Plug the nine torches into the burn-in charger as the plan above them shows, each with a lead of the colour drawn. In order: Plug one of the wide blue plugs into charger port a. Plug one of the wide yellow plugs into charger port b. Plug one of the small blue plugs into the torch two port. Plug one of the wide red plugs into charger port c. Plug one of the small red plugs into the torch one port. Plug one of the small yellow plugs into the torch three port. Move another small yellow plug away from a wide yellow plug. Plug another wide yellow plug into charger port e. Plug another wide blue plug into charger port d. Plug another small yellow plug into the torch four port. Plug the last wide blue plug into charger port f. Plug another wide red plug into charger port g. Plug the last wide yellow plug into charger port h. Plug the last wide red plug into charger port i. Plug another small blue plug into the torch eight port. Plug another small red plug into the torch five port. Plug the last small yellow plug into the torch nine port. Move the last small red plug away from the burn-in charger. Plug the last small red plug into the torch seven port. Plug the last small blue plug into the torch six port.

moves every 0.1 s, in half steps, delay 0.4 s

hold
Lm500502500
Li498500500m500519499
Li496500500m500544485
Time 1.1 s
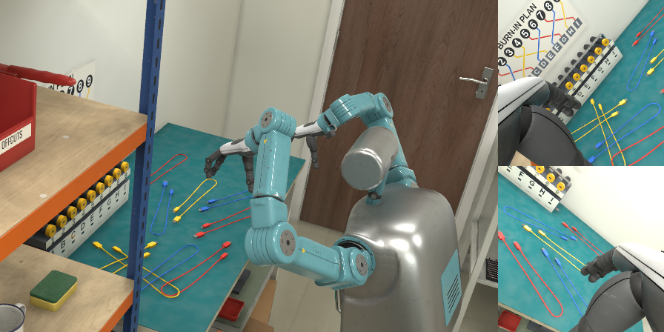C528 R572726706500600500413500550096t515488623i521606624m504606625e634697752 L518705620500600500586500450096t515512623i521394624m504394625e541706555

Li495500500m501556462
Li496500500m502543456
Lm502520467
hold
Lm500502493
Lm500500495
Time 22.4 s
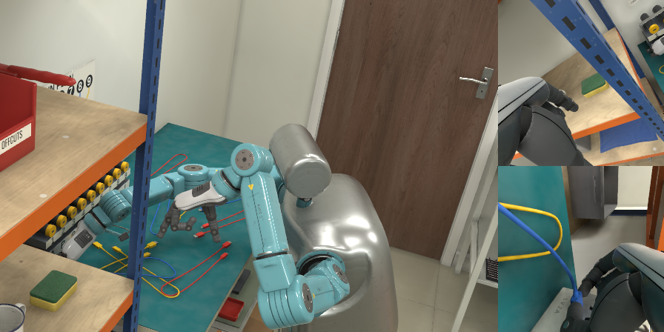C528 R410782618436573522474506404004t519533607i519559608m506545563e494745683 L496699544499600500600501507072t515512623i516395624m506456574e546704504

R501506509
R501504507500502500500
R501504507
hold
hold
R501504507
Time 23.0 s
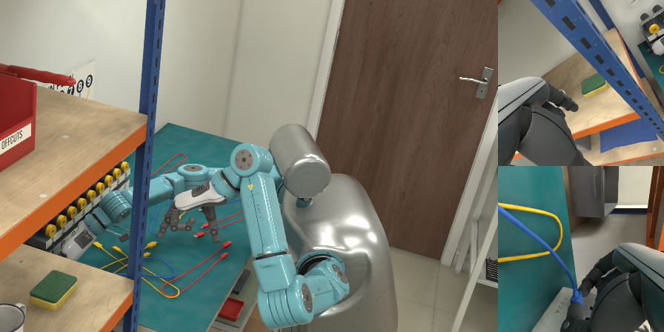C528 R410782618435573523473506404004t519533607i519559608m506545563e494745684 L496699544500600500600500507072t515512623i516395624m506456574e546704504

R502504505
Rt500519488i504479485
hold
hold
R504504506
R505504504
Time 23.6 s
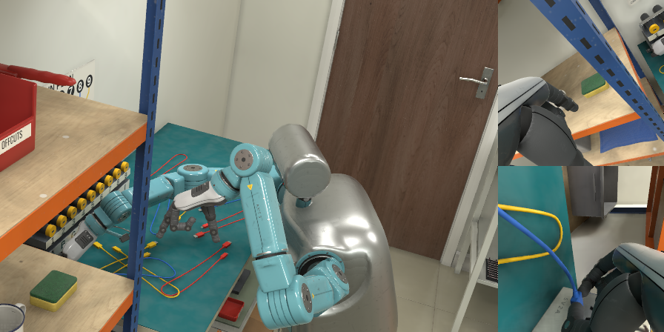C528 R410782618435573523473506404004t519533607i519559609m506545563e494745684 L495699544500600500600500507072t515512623i516395624m506456574e546704504

R505504504
R505504504
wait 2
R497500501
R492498499
hold
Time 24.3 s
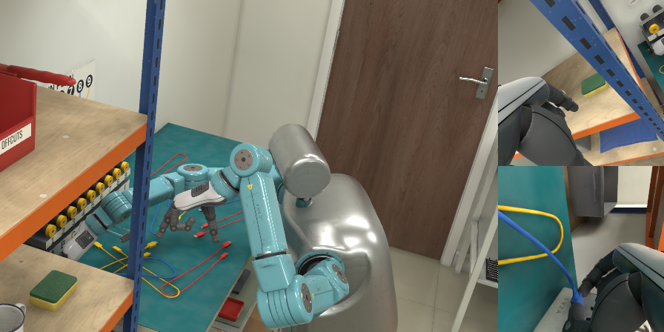C528 R411782618435573523473506404004t518533607i518559609m506545563e494745684 L495699544500600500600500507072t515512623i516395624m506456574e546704504

R493500501
hold
hold
R492502503
hold
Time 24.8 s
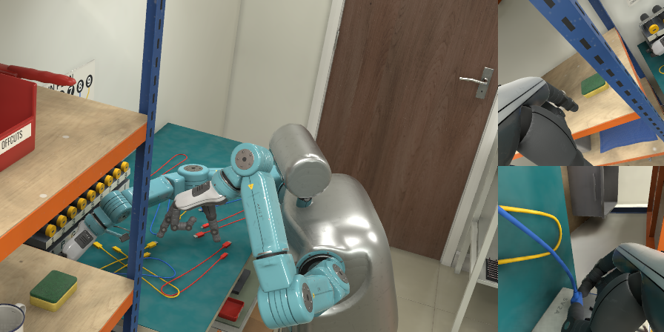C528 R410782618436573523473506404004t519533607i519559609m506545563e494745683 L496699544499600500600501507072t515512623i516395624m506456574e546704504

R492500503
hold
R495500502
R499502502t499515492i503484490
R500502500t499505498i501494497e499492502
